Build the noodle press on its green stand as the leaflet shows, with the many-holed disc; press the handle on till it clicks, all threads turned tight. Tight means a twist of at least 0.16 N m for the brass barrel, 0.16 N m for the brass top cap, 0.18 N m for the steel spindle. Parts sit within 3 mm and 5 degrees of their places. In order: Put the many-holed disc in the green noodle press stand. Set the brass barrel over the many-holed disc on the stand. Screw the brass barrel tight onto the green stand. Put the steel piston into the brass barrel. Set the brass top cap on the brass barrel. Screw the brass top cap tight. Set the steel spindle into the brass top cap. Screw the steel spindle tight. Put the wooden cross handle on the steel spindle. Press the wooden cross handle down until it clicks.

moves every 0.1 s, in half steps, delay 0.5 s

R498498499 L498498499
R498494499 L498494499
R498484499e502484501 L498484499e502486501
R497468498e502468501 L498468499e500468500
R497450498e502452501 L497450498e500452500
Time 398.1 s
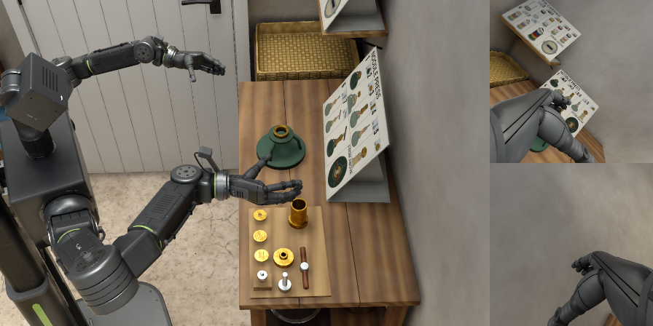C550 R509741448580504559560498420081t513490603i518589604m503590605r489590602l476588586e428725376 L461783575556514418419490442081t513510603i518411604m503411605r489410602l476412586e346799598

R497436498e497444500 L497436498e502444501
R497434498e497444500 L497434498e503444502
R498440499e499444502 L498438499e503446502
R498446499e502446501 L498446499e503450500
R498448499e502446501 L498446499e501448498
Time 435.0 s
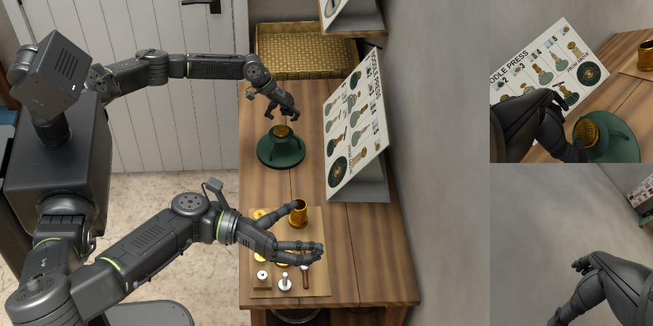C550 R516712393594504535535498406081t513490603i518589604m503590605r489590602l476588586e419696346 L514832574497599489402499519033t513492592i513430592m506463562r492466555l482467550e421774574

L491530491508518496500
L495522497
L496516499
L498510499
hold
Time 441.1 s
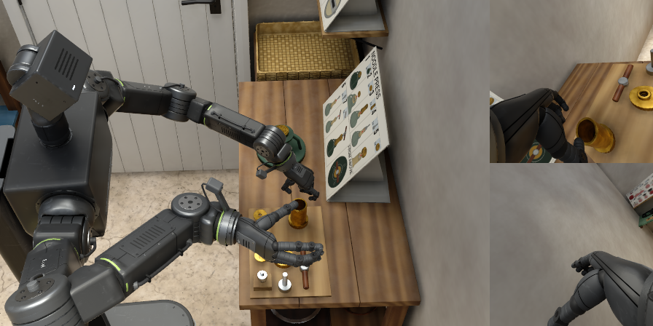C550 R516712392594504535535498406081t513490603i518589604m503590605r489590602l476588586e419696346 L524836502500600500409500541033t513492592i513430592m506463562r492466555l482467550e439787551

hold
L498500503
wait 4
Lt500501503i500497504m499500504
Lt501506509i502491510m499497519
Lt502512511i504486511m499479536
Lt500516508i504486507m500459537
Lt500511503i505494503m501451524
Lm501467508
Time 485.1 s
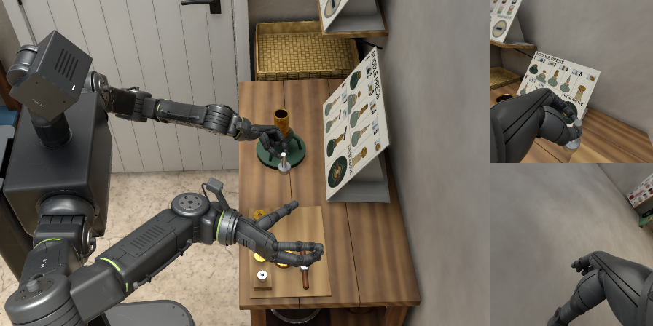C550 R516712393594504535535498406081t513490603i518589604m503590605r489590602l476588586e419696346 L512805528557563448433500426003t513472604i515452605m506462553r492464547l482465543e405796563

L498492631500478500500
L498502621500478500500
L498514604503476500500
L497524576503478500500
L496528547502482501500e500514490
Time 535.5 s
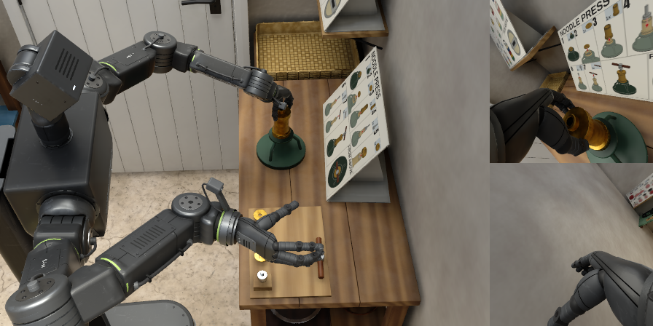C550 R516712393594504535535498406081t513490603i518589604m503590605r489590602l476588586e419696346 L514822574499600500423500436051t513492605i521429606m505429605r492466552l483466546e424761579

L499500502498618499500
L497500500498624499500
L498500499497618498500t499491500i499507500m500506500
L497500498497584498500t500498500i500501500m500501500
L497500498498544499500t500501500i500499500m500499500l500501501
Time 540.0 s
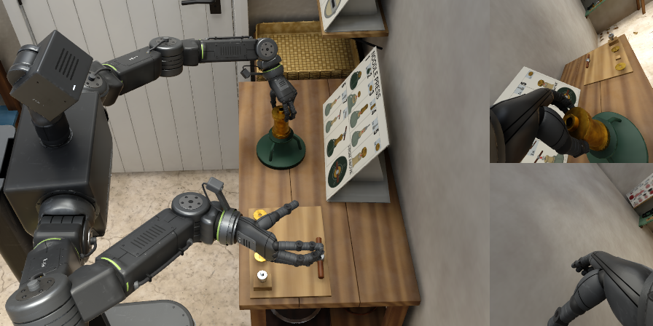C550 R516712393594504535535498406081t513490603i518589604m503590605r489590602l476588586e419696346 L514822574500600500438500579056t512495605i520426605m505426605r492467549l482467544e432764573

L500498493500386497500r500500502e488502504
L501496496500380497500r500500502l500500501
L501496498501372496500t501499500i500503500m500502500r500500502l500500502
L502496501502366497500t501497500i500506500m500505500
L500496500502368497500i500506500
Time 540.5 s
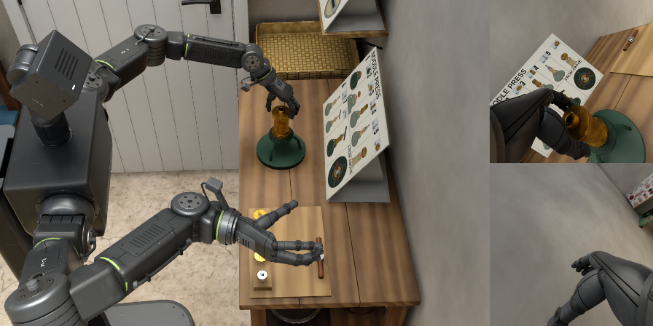C550 R515711393594504535535498406081t513490603i518589604m503590605r489590602l476588586e419696346 L513823575498600501402498520063t512498605i520423605m505422605r492467552l482467547e420758581

L498496499503404500500t500497500i500506500m500505500
L497498498502446501500t500497500i499500500m500505500
Lt500497500i500499500m499500500
Lt500497500
Lt500501500i500501500m500501500
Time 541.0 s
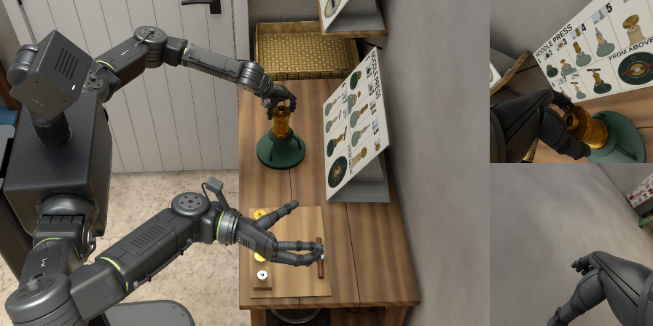C550 R516712393594504535535498406081t513490603i518589604m503590605r489590602l476588586e419696346 L514822574500600499424499435059t513497605i520426605m506425605r492467555l482467550e425763577

Lt500496500i499505500m500505499
Lt500489499i499508500m500507499r500500498l501500498
L498500499500520500500t500485499i499509500m500509499
L498498499500560500500r500500497
L497498498500600500500t501485499i499510500m500509499l501500498e450470536
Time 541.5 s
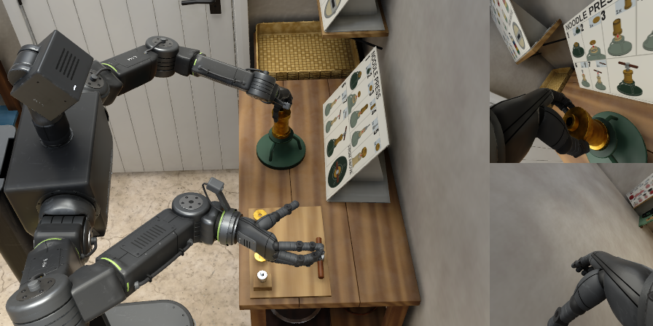C550 R516712393594504535535498406081t513490603i518589604m503590605r489590602l476588586e419696346 L514822574500600500449500414055t513494605i520426605m505427605r492466555l482467550e429765574

L496500499500624500500r500500498
L496500499498630499500r500500498l500500498
L496500499498626499500r500500498l500500498
L496498499500620497500
L497498500500616497500t500486499m501510499r500500498l500499498
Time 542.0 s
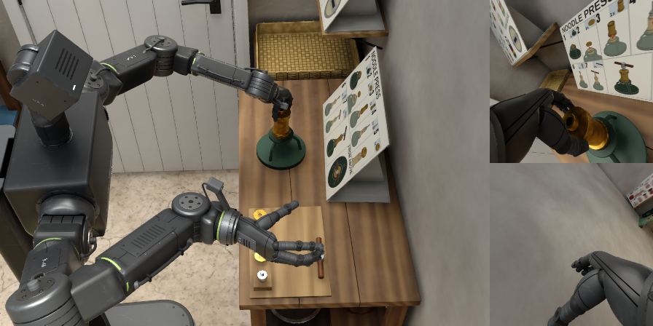C550 R516712393594504535535498406081t513490603i518589604m503590605r489590602l476588586e419696346 L514822574499600500434499425052t513493605i520428605m505428605r492466553l483467548e424763577

L497498500500616497500
L498498499497620498500
L498500499497624498500t500488499i499508499m500508499r500499499
L497498498497598498500t500495500i500503500m500503500
L498498496497560498500t499500500i500499500m500499500r500500501
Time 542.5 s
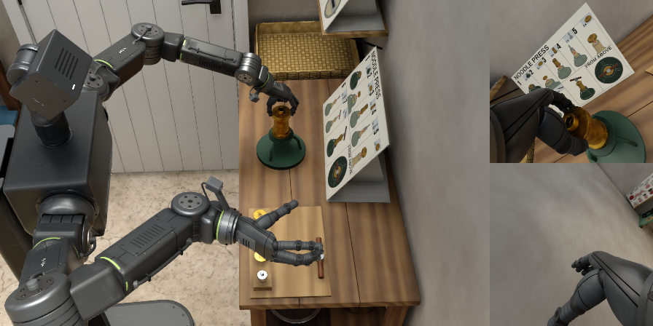C550 R516712393594504535535498406081t513490603i518589604m503590605r489590602l476588586e419696346 L514822574498600501401498515051t513492605i520428606m505428605r492467550l482467545e419759581

Lt500501500r500501501
L497498498500504500500t500501500i500498500m500498500
L496498499502464501500t500501500i500497500m500497500
L497500500502422501500t499504500i500495500m500495500l500500501e434484544
L497500500500390500500t499505500i500497500m500496500r500500502
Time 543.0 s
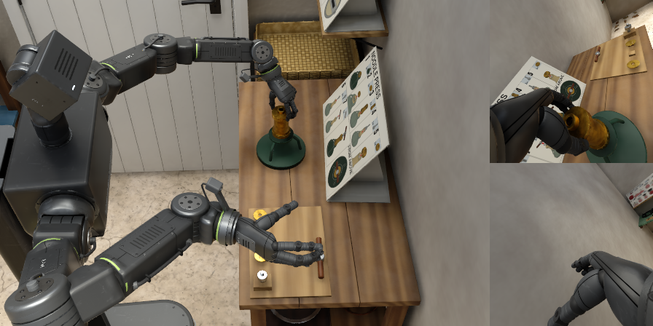C550 R516712393594504535535498406081t513490603i518589604m503590605r489590602l476588586e419696346 L514822574500600500436500577052t513493605i520428605m505428605r492466548l482466544e432764573

L497498498500380497500t500504500r499499504l500501504
L496496495498382496500
L497496493498384496500
L499496494498384496500r500500502e494506501
L501496496500376497500l500500501
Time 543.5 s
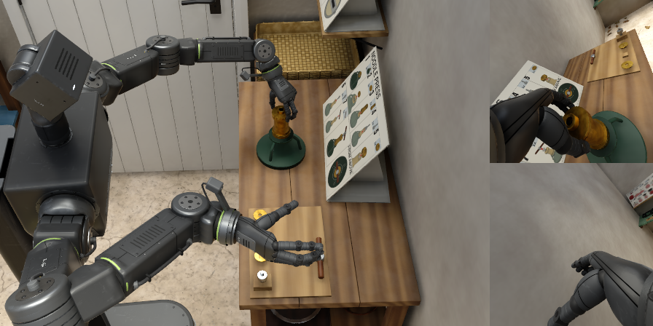C550 R516712393594504535535498406081t513490603i518589604m503590605r489590602l476588586e418696346 L514823575498600502417498555062t513497605i520423606m505423605r492467550l482466544e425762578

L501496498502370497500t500497500i500503500m501504500r500500502l500500502
L500496500502366497500t500496500i500504500m501505500
L500498500504378498500m500505500
L498498499503416500500t499496500i500504500m500505500
Lt499496500i499504500m500505500
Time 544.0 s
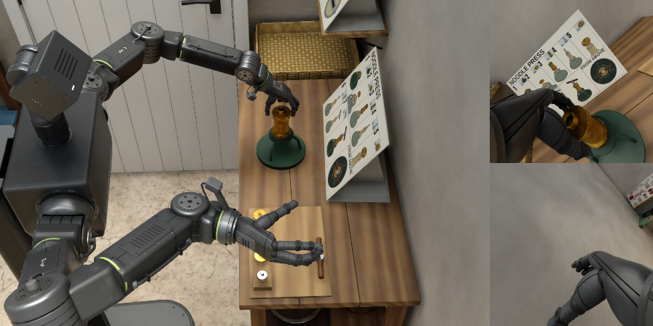C550 R516712393594504535535498406081t513490603i518589604m503590605r489590602l476588586e419696346 L513823574498600499402498481064t513499605i520423606m505422605r491466554l482467548e419759581

Li500504500m500502500
Lt500499500i499500500
Lt501494500i499503500m500504499r500500499l500500499
L496498499500512500500t501488500i499506500m499507499r500500497l501500498
L497500498500552500500t501485499i499508499m499508498
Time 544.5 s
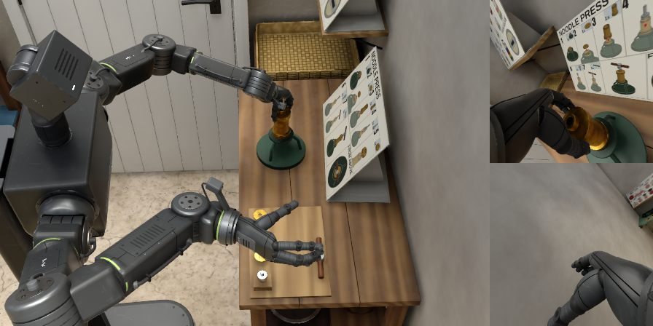C550 R516712393594504535535498406081t513490603i518589604m503590605r489590602l476588586e419696346 L514822574501600500447500415055t513495605i520428606m505428606r491466555l482467550e428765575

L497500498500594500500t500485499i499509500m500509499l501499498
L496500499500622500500r500500498l501500498
L496500499499630502500i500508500r500500498
L496500499498626499500i500509499m500510498r500500498l500500498
L497498500498622499500
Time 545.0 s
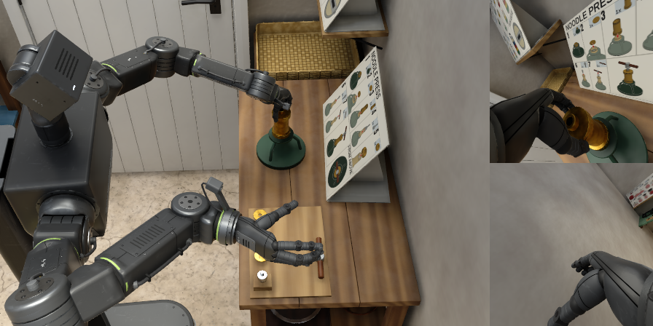C550 R516712393594504535535498406081t513490603i518589604m503590605r489590602l476588586e418696346 L514822574500600500446500416052t513493605i520428606m505428605r491466554l482467549e427765575

L497498500498618499500t500487499r500500498l500500498
L498498503498620499500
L497498500500624497500
L497498500497628498500t500488499i499508500m500508499r500500498l500499499
L498498499497602498500t500495500i500503500m500504500r500500499
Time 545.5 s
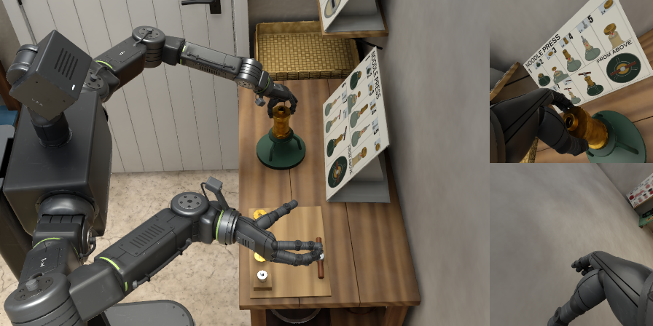C550 R516712393594504535535498406081t513490603i518589604m503590605r489590602l476588586e419696346 L514823574498600500400498494051t512492605i520428605m505428605r492466551l482467545e419760581

L497498498497562498500t499500500i500499500m500499500r500500501l500500501
L497498498498526499500t499501500l500501501
Lt499501500i500498500m500498500r500500501
L497498500500470500500t499502500i500498500m500498500e477492518
L498498499502426501500t499504500i500496500m500496500
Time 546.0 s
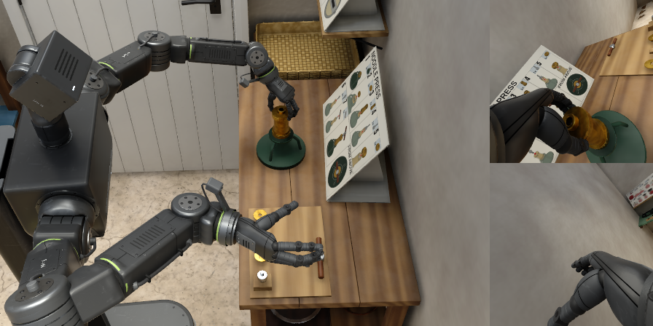C550 R516712392594504535535498406081t513490603i518589604m503590605r489590602l476588586e418696346 L514823574499600501432499573052t514493605i520428605m505428605r492466548l482466544e430764574

L496500499502392501500m500496500
L495498497501382498500i500497500r500500501
L495498497498382496500m500499500r500500502l501500501
L497496493498384496500r500501502
L500496493498384496500t500501500r500500502l500499503
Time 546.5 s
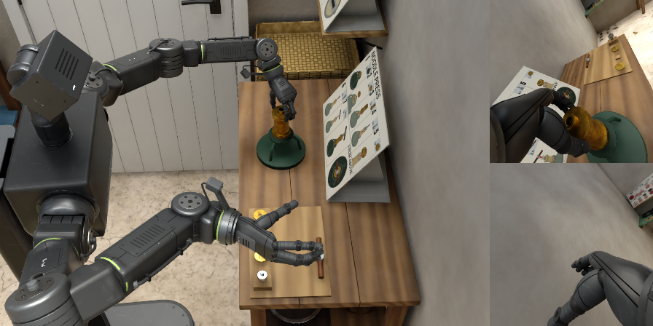C550 R516712393594504535535498406081t513490603i518589604m503590605r489590602l476588586e419696346 L514823574499600501429499570058t513496605i520425605m505425605r492467550l482467545e429763575

L501496496500378497500r500500502l500500503
L501496498502370497500t500498500i500504500m500503500r500499504l500500504
L502496501502366497500t500497500i500506500m500505500
L500496500502374497500m500505500
L498498499503412500500t500497500i499506500m500505500
